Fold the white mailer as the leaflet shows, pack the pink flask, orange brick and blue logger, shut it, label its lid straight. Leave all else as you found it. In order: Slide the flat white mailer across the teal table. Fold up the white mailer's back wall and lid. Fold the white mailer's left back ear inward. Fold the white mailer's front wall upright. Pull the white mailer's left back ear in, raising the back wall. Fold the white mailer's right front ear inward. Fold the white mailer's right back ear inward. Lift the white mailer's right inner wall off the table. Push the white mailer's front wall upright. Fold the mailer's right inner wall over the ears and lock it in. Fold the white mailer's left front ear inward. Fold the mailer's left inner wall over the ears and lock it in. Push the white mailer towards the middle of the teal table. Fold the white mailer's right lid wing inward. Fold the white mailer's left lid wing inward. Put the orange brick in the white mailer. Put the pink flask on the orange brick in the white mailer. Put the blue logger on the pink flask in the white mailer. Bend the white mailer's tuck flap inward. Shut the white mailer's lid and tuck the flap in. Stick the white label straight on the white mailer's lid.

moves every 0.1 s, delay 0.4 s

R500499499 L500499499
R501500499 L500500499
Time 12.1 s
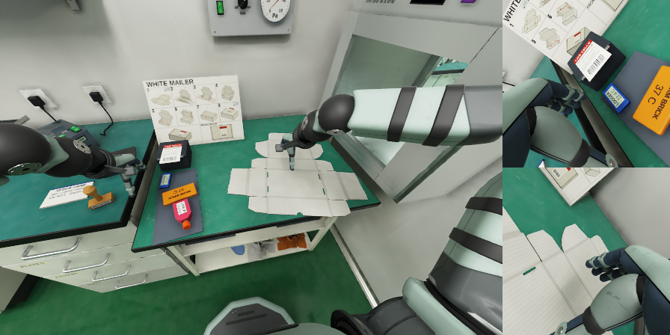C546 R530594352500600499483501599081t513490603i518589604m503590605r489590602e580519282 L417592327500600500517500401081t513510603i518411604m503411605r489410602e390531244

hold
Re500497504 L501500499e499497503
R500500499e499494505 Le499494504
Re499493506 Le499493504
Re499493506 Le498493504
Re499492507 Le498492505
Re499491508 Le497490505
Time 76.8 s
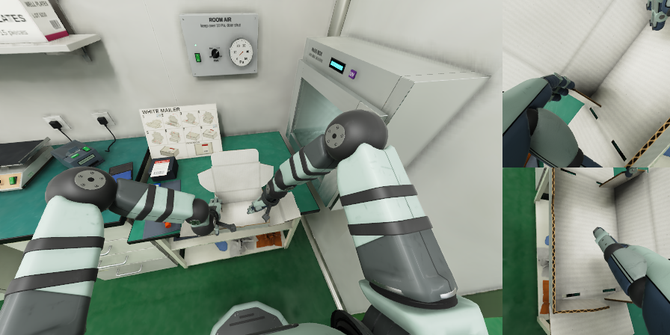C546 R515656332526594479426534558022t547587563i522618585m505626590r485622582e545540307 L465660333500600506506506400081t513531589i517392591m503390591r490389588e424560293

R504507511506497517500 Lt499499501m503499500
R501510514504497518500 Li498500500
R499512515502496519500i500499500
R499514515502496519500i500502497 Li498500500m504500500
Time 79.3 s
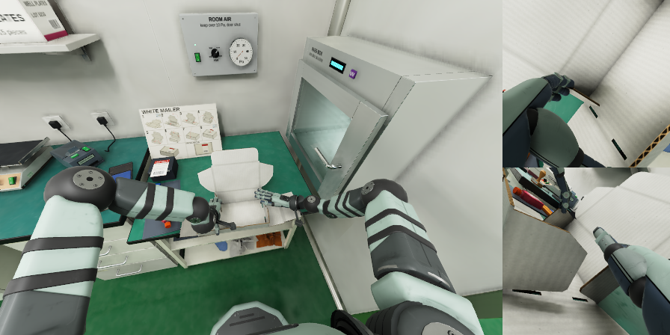C546 R518669348445584502427451547022t547587563i522617585m503626589r485624580e581586308 L465659333500600503507503400081t516532588i518390590m504391592r490389588e424560293

R499505491m500502496 L497501502i497499499m502496498
R500505491m500500499r501496505 L498501500
R500504492r501495506 L498501500t500499500m501497498
R500504494m500499502r502494508 L498502501501500500500i498499499m501496498
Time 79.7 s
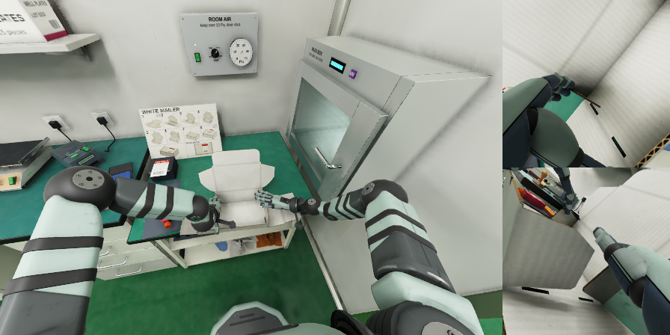C546 R518670346445584502427451547024t547587563i522618585m503629586r484624579e582586307 L464659334500600502508502400081t516531588i518391591m505392592r490389588e424560292

Rt499501500 L498503500502501500500t498499501i498498499
R499502497t500501500r501494507 L499504499t499500500i499498499m501497498
Ri500499500r500495506 L500503499502501500500m501498498
Rt501500500i500502497r499495506 Lt501500501m501499499
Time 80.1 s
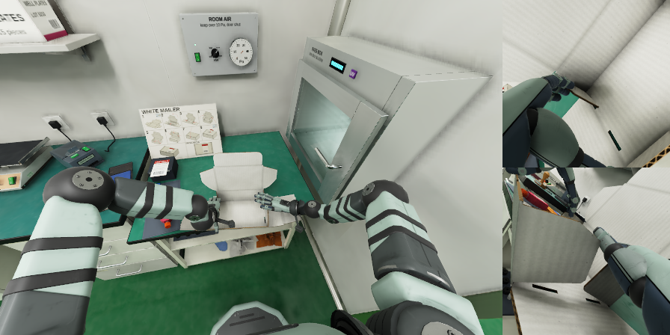C546 R518670344445584502427451547024t546587563i522618585m504629584r484624578e582587307 L463660334500600502507502400081t517531588i517391591m504390592r490389588e424560292

hold
Rt498501500i500504495 Lt501499501i500500499m501500500
Rt499500500r499495505 Lt500499500m501501500
Rt501500500r498495505 L500500499
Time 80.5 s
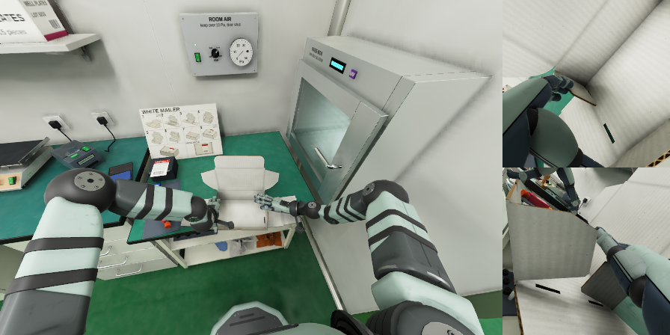C546 R518670343445584502427451547023t547587562i522618585m504629586r486622581e582586307 L463662334500600503506503400081t515532588i517389590m504387590r490389588e423561292

R501503499499499499500t501500500 L501500497501498500500t499499501
R502503499499498499500 L503500494501497500500t500499501m500501500
R502503499498497499500 L505501491501495500500i500500501m500501501
R502503499498496499500t498500500i500499500 L506500489500494500500
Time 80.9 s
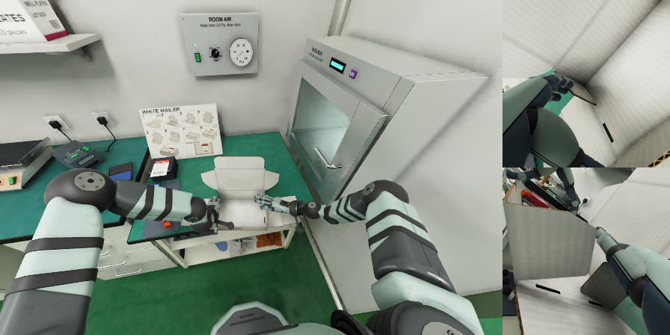C546 R518670343445584502427451547023t546588562i522618585m504629586r487622582e582586307 L463662334500600503506503400081t515532588i517390589m504388590r490389588e423561293

R503502499498495499500t497501500i500502497r497496504 L506500488500494500500t499500500i501501501
R503502499498495499500t496501500 L506500488500494500500m499500500
R502503500499496499500t499500500 L506500489500494500500
R501501500499497499500t499500500r497496504 L505500491500495501500
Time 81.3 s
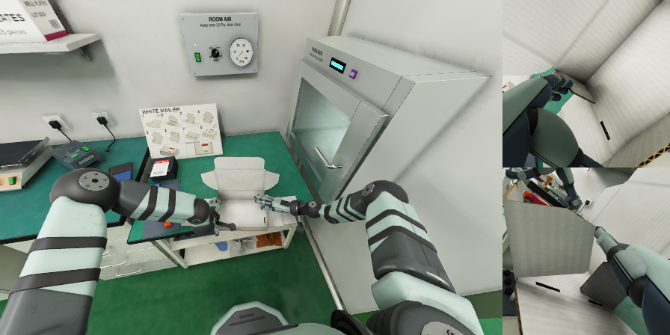C546 R518670343445584501425451545024t548587562i522618584m504629586r486621582e582587307 L464662332500600504510504401081t514531589i517389589m504389590r490389588e425562293

R501498499498498499500t502499500 L503499494500496501500
R500493498 L501499496
R500489498499500498500r498497504
R499485497499501496500t501500500
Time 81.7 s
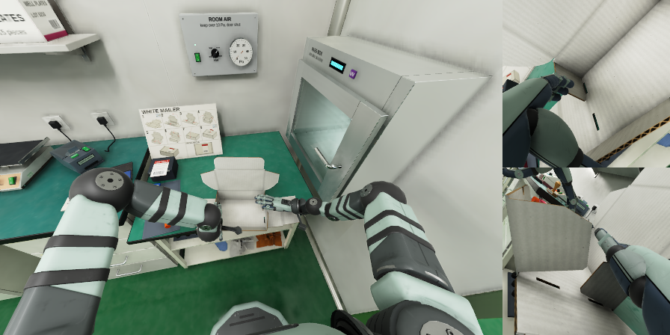C546 R519671343445584497423451540022t544588562i522618585m504629586r486621582e581588307 L467662328499600504519504402081t513531589i518390590m503389591r490389588e431563295

R500482495499503492500r501500500
R500481493499505488500r502503496
R501483490499506485500r502504495
R502483489499507484500e495454497
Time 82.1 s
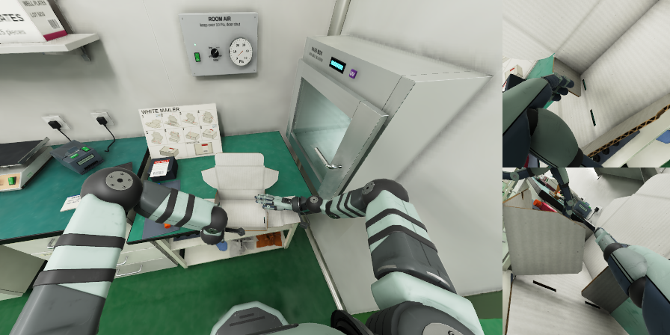C546 R519668343446584496421452539023t546587562i522618585m504629586r483618586e582585307 L468662326498600504523504403081t513531589i518390590m503389590r490389588e434563295

R502483489499508483500
R502484490499508483500
R502484490499507483500
R500484491498507483500
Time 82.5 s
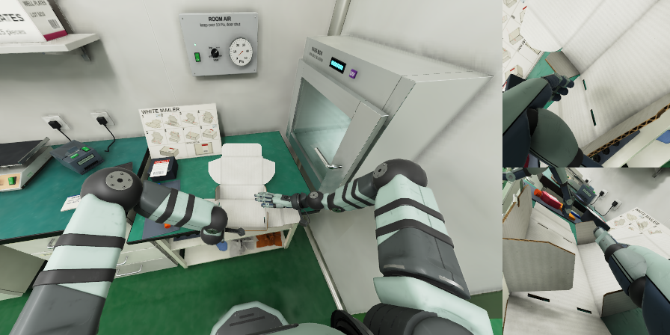C546 R520661340460592497418466545023t547587562i522618585m504629586r484620584e581567308 L468662326498600504523504403081t513531589i518390590m503389590r490389588e434563295

R497484492497506483500
R493486495495505484500i500499500
R489487498492504485500i501502497
R485488500490504485500
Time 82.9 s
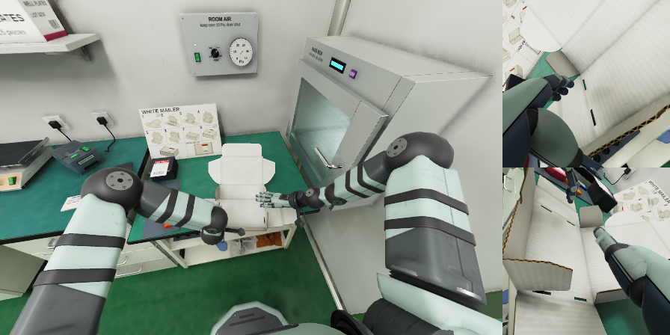C546 R523655337484599499417487555023t546587562i522618585m504629586r485621582e575549306 L468662326498600504523504403081t513531589i518390590m503389590r490389588e434564295

R483488501489504485500
R482488501488504486500
R482488501488503486500i500503496
R483490501488503486500
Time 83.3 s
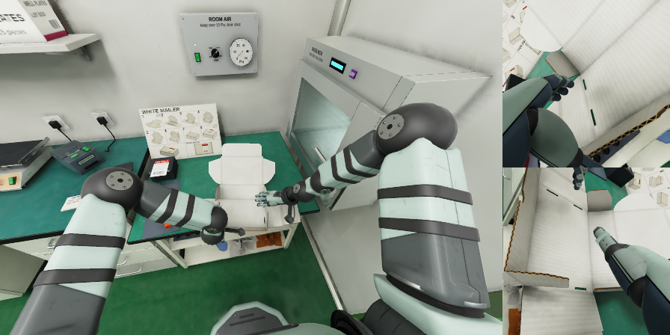C546 R522649335507599492422511561023t546587562i522617586m504629586r485621582e561535303 L468662326498600504523504403081t513531589i518390590m503389590r490389588e434564295

R484490501488503486500
R488492501491502490500
R494496500496501495500i500499500
Ri500502497
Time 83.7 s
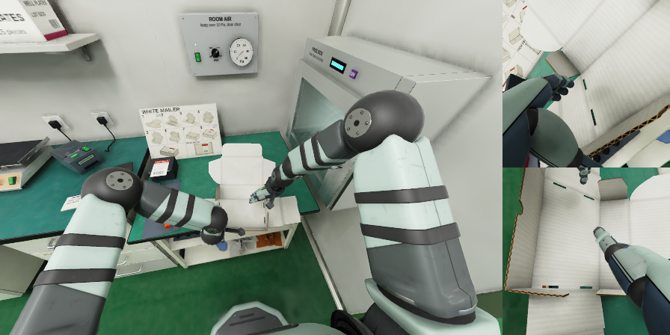C546 R515644335528593474430538561023t546587562i522618585m504629586r485621582e544531300 L468662326498600504523504403081t513531589i518390590m503389590r490389588e434564295

hold
hold
hold
hold
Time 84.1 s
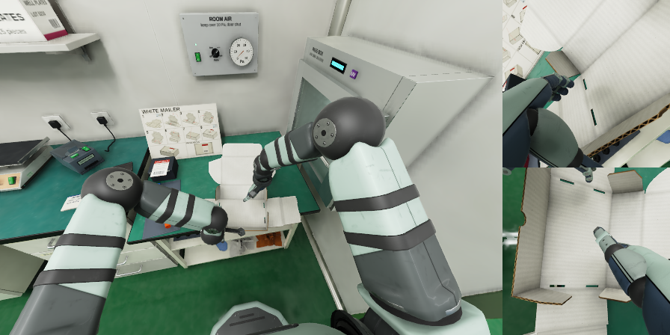C546 R511641335540583462439555557023t546587562i522618585m504629586r485621582e534533299 L468662326499600504523504403081t513531589i518390590m503389590r490389588e435564295

L500499498
L500498497
hold
hold
hold
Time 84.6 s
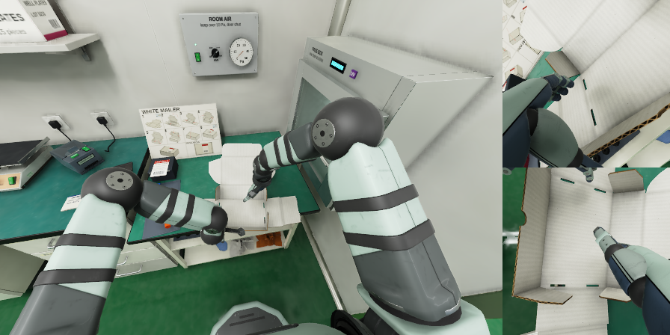C546 R511641336540583462439555557023t546587562i522618585m504629586r485621582e533533299 L468662326498600504523504403081t513531589i518390590m503389590r490389588e434564295

Rt503499500
Rt518485506i499500499m500498501r501500500
Rt525457520i497497502m500494503r502498502
Rt510429532i496494504m500487505r503497503
Rt475412529i497497502m500488503r504492505
Rt447419511i499499499r503494503
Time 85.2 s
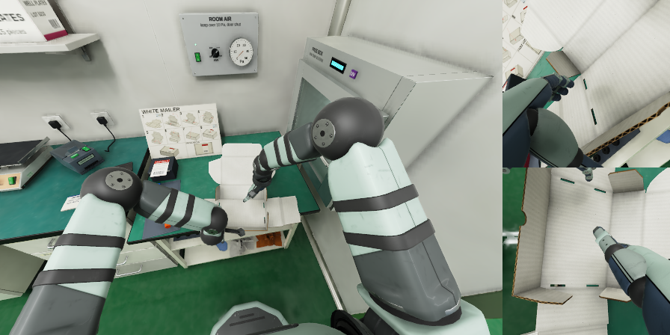C546 R511641336540583462439555557024t548587562i522618585m504629586r485621582e533533300 L468661325498600504523504403081t513531589i518390590m503389590r490389588e434563295

Rt450446497i500501497m500495500
Rt469472490m500496500r500497501
Ri500501497
Ri500499500r500498501
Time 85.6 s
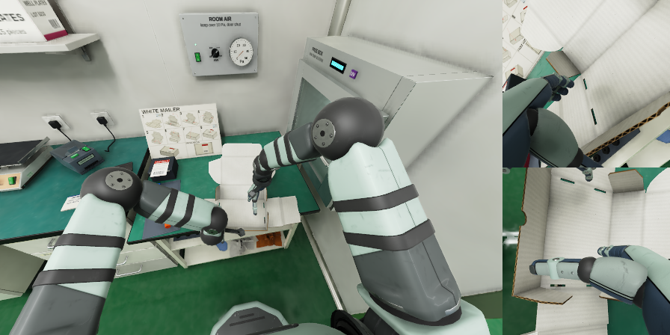C546 R511641336540583462439555557081t555509598i518611592m504615591r489615586e533533300 L468661325498600504523504403081t513531589i518390590m503389590r490389588e434563295

Ri500499501
Rt499499499 L499499499499500499500
Rt499500499i500499500 L496497500497501499500
L492493502493502499500e478493494
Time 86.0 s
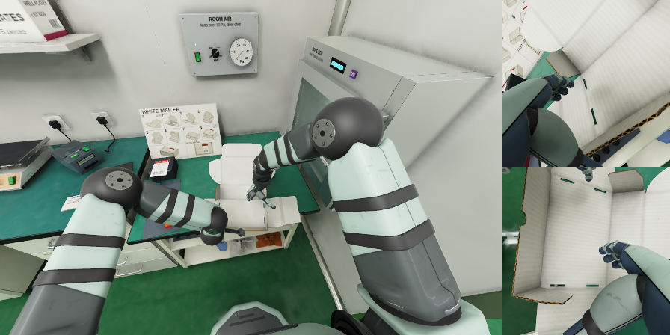C546 R511641336540583462439555557081t514470591i518612589m504610591r489611588e533533300 L468661325498600504523504403081t513531589i518390590m503389590r490389588e434563295

R500499498 L487489503489504498500
L483487507486506497500
L480489513487507497500
L478493521489507498500
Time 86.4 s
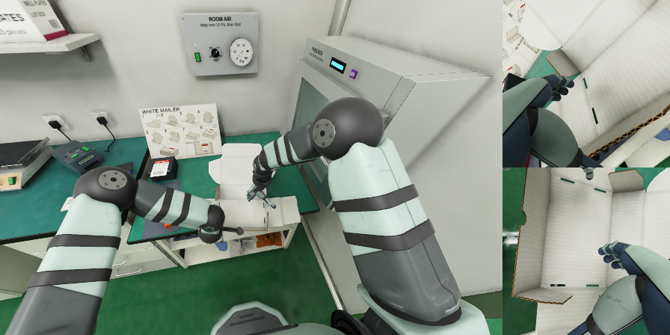C546 R511641336540583462439555557081t513469589i518610590m504610591r489611588e533533299 L467661326499600500522501402081t513531589i518390590m503389590r490389588e432562295

L477499529493508499500
L478505535496508500500
L482513537498506500500
L489520534500504500500
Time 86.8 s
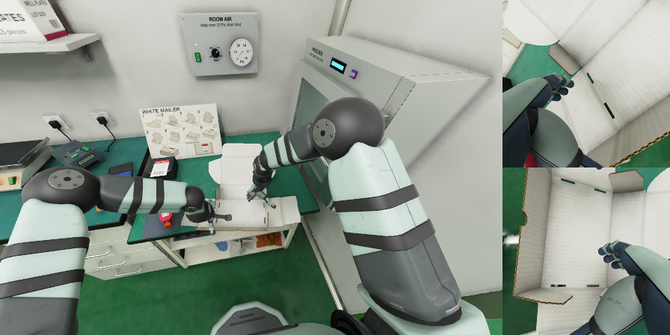C546 R511641335540583462439555557081t513469589i518610590m504610591r489611588e534533300 L460656330502598482513481403081t513531589i518390590m503389590r490389588e420558290

L495524526
L499523515501501500500
L500519504
L500513496
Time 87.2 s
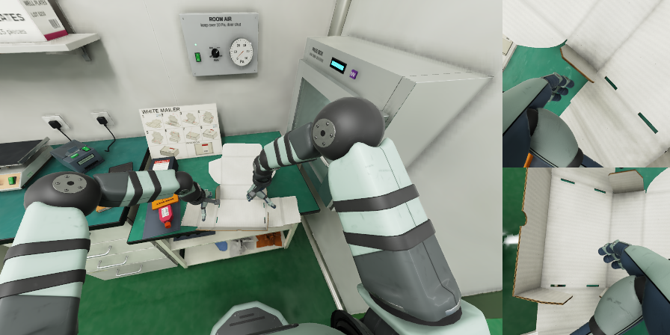C546 R511641335540583462439555557081t513469589i518610590m504610591r489611588e534533299 L451660345501597475503475403081t513531589i518390590m503389590r490389588e418561290

R500500499 L500506491
R499502499 L500502486500498500500
R497504499 L501500483500497500500e492500497
R496506499499499499500 L502500480500496500500e491502497
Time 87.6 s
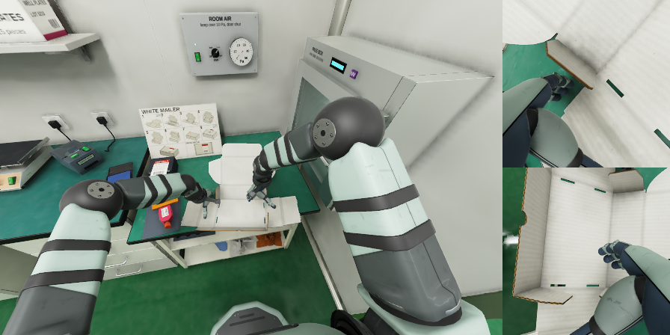C546 R511641335540583462439555557081t513469589i518610590m504610591r489611588e534532299 L450670350500597476502476403081t513531589i518390590m503389590r490389588e422569293

R495508499 L502500478500496500500e492500497
R495508499499499499500 L501500480500496500500
R495508499 L501500485m501501501
R495508500499499499500 L501499491
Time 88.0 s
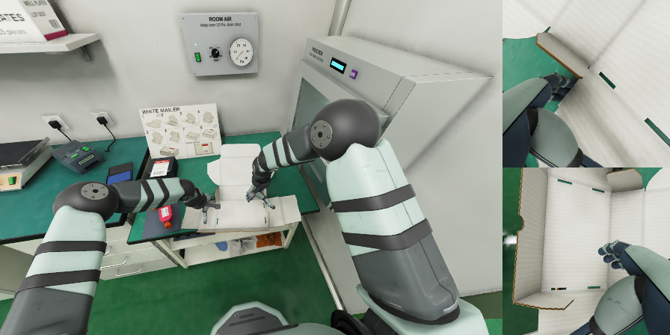C546 R510642335540583462439555557081t513469589i518610590m504610591r489611588e533533300 L450671344501597476505476403081t513531589i518390590m503389590r490389588e420570292

R495508499 L501496496499499500500m500502502
R495508499 L501492499
R495508499500499499500 L501488501m500501501
R495508499499499499500 L501484499m500500499
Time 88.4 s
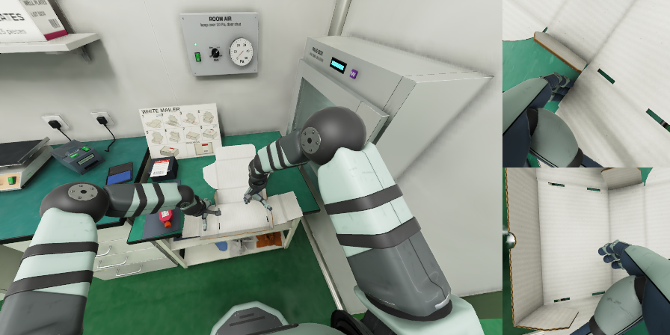C546 R508646335542582461439557555081t513469589i518610590m504610591r489611588e531537301 L451671338502597476509476403081t513531589i518389589m503388590r490389588e417569291

R495508499499499499500 L501480495
R495508499 L502474487
R495508499499500499500 L503468478
R497506499499500499500 L504471478
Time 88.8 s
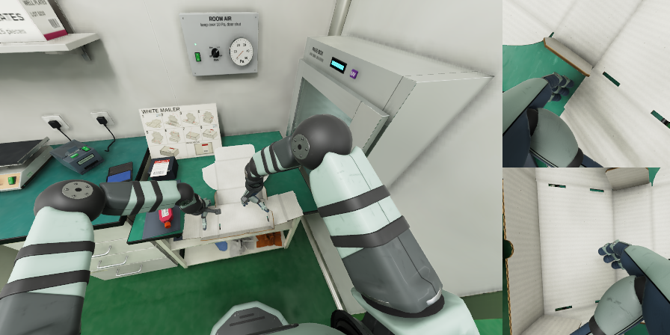C546 R505649335544581461440559554081t513469589i518610590m504610591r489611588e528540302 L451667337503597476510476404081t513531589i518390590m503390592r490389588e416566290

R499503499 L502484487500500501500
hold
hold
hold
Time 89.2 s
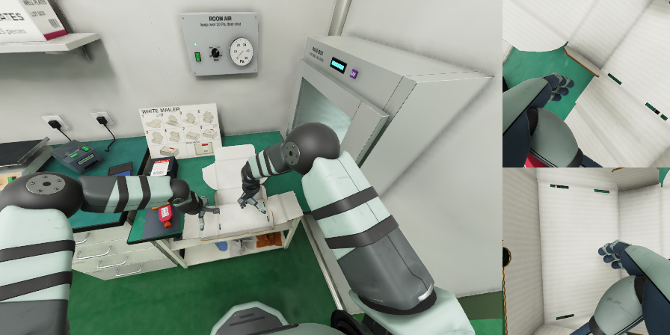C546 R503653335545579459440561552081t513469589i518610590m504610591r489611588e525544303 L452656331503597476510476403081t513531589i518390590m503390591r490389588e413558287

hold
hold
R502498498 L502499498
hold
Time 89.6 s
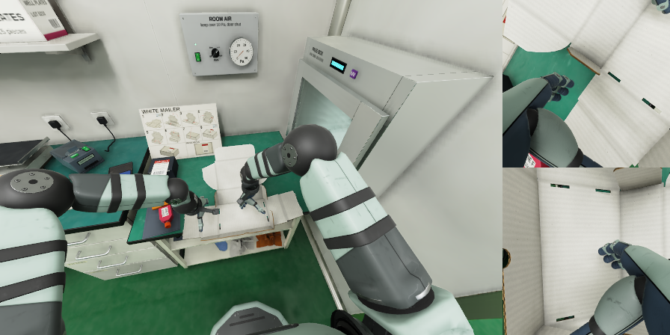C546 R503654336546579460440561552081t513469589i518610590m504610591r489611588e525546304 L452654330502597476510476403081t513531589i518390590m503390591r490389588e413555286

hold
hold
R501502500500499500500 L502497495503501500500
R502504501 L504495490506502500500
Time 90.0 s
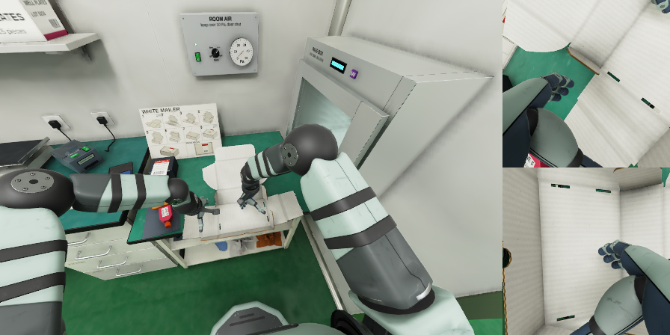C546 R503653335546579460440561552081t513469589i518610590m504610591r489611588e525545304 L452654329502597476510476404081t513531589i518390590m503390591r490389588e413555286

R503509500500499500500 L508494484510503501500
R503513500 L512494480514503501500e498500499
R504516498 L520498479517503501500e508505506
R505518497 L527505482517502501500e525512516
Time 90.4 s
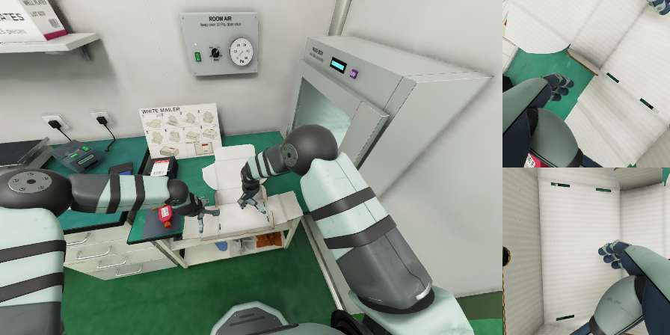C546 R503654336546579460440561552081t513469589i518610590m504610591r489611588e525545304 L453653328502598479509478403081t513531589i518390590m503390591r490389588e412554286

R505518497 L531513487516501501500e542521524
R505515497 L532518492515501501500e550529524
R503511497 L525519495512501501500
R504510496m499503500 L515520499507500500500
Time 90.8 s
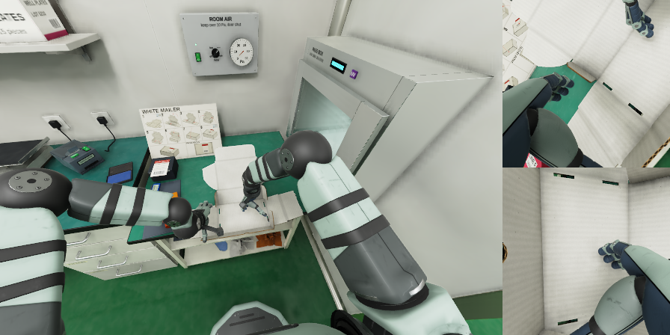C546 R505660336546579460440561551081t513469589i518610590m504610591r489611588e525550306 L459652321500600500505500400081t513531589i518390590m503390591r490389588e413554286

R503509496498500498500 L506521503
Rm498504500 L500520506501500500500
Ri500501500m498505500 L499516508
Rm498506500 L499509508
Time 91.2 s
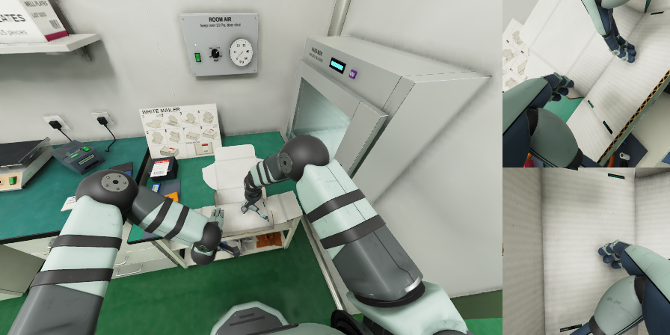C546 R505664336545581462438558553081t513469589i518610590m505608590r489611588e524553307 L470659319499598519503519402081t513531589i518390590m503390591r490389588e431565296

R504508496m498507499 L499499509
Ri500502499m498508499 L498492512
L497487515
Rm497509499 L497486516
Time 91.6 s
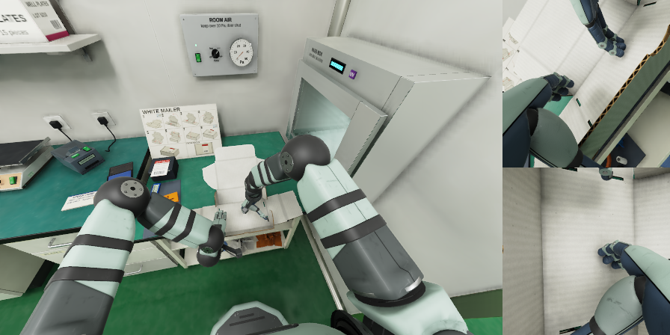C546 R505665337544582463437557553081t513469589i518609590m504607591r489611588e525553308 L471667322499598521503521402081t513531589i518390590m503390591r490389588e434571297

Ri500503498m497510498 L497487517t499500500
R504509496496500496500m497511497 L497489518
R505510496497500498500i500500499 L497491518
R505511495499500500500i500499500m497513496 L498493514
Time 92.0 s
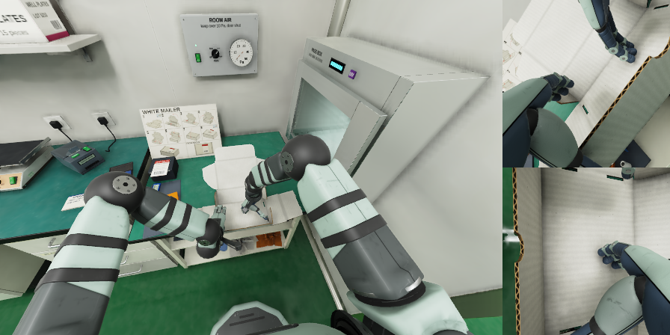C546 R505665337543582464437557553081t513469589i517609591m504607592r489611588e525553308 L470663328499598521503521402081t513531589i518390590m503390591r490389588e433567297

R505513495501501502500 L499493506
R505514495502501503500m497514495 L499490499
R505513496501500502500m497515495 L499481492
R504512497499500500500m497516494 L499475488
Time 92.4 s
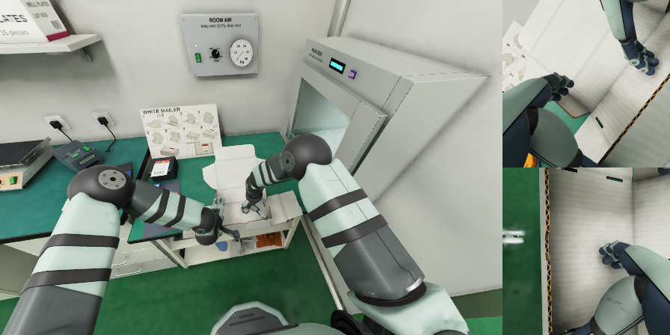C546 R505665337542584465436554554081t513469589i518611589m504607592r489611588e526553308 L468659335499598521503521402081t512531589i518390590m503390591r490389588e431561296

R503512498m497515493 L499482492
Rm497515492
hold
Rm498515491
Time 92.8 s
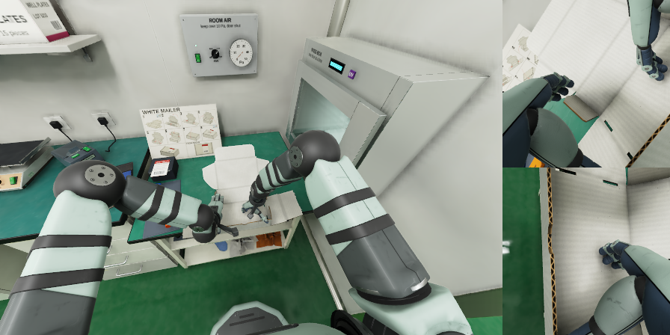C545 R505666336535589471432545558081t516468588i518611589m503608593r489611588e529551309 L468653333499598521503521402081t512531589i518390590m503390591r490389588e430557295

Rt496501501
Rt495501501
Rm498515491 L500501503
Rt494501502m498515491 L499502504
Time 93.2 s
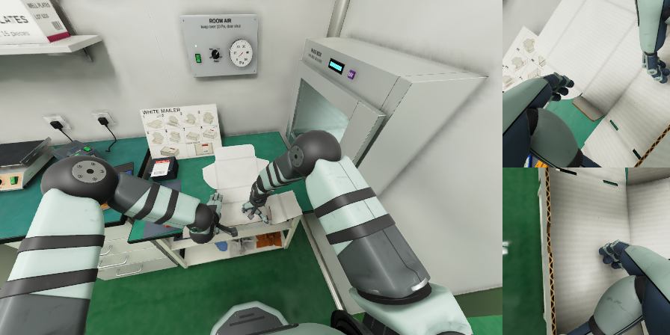C545 R505666336534589472432545558081t516468588i518611589m503609592r489611588e529551310 L467649332499598521503521402081t512531589i518390590m503390591r490389588e429553294

Rm498513492 L499502504
Rt492502502m499510494 L500502503
Rt492502501m499507496
Rt491502501m500503499
Rm500500502
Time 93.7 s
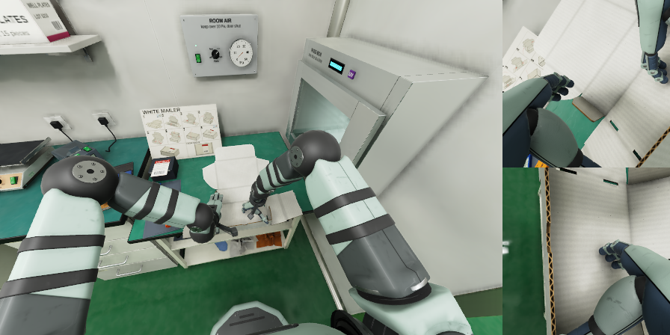C545 R505667336535589471432545558081t516468588i518611589m503614589r489611588e529551310 L467650332499598521503521402081t512531589i518390590m503390591r490389588e429553294

R503511498t492503502m500497504
Rm501495506
Rm501493506
Rm501491507
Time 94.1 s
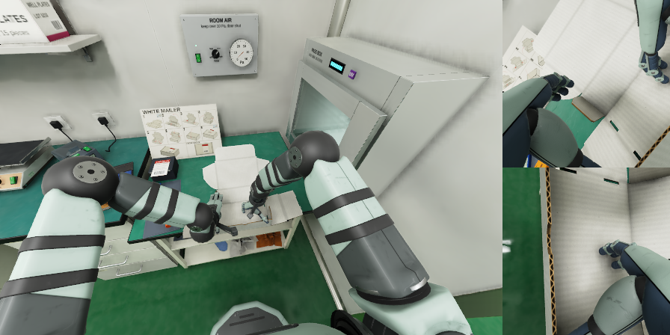C545 R505667336536588470433547558081t514468588i518611589m502622584r489611588e529552309 L467650333499598521503521402081t512531589i518390590m503390591r490389588e429554294

Rm501489507
Rt496503502m501487508
Rt497503503m501486509
Rm501485509
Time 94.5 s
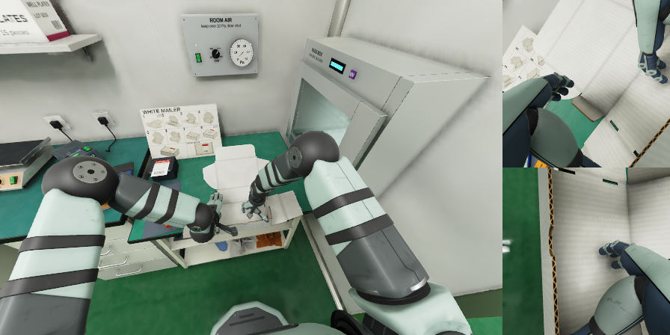C545 R505666337536589470433546558081t511468588i518611589m502621585r489611588e529552309 L468650333499598521503521402081t512531589i518390590m503390591r490389588e430554294

Rt498503503m501485509 L501500501
Rm501486508 L498500504498501500500
Rt499503503m501487508 L495500507496504501500
L490501512494508502500
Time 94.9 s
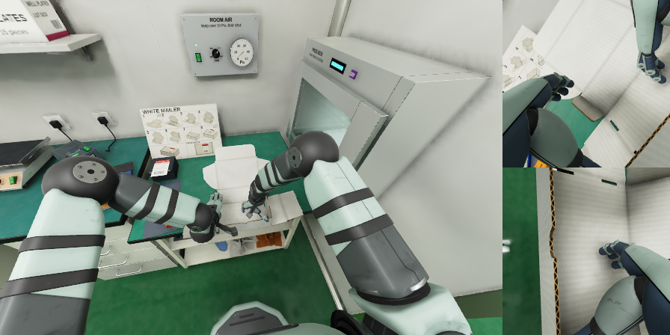C546 R505666337536589470433546558081t510468588i518611589m503617587r489611588e529551309 L468650332499598521503521402081t512531589i518390590m503390591r490389588e430553293

Rt499503503 L487501517491511502500e474496490
Rt499503503 L485501521489512502500
Rt499503503m500494504 L483501523489514502500
Rt500503503m500495504 L483501523489514502500t501500500
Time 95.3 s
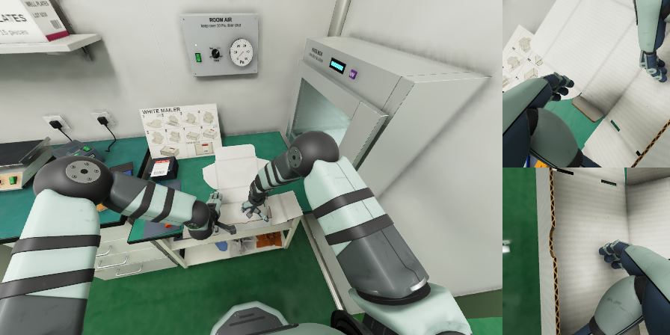C546 R505666337536589471433546558081t511468588i518611589m504610590r489611588e529551309 L466650334499598518501518402081t512531589i518390590m503390591r490389588e427552292

Rm500496504 L484500523489514502500
L484502521489514502500
Rm500497503 L486504518490513502500
Rm499497503 L489507512492511502500
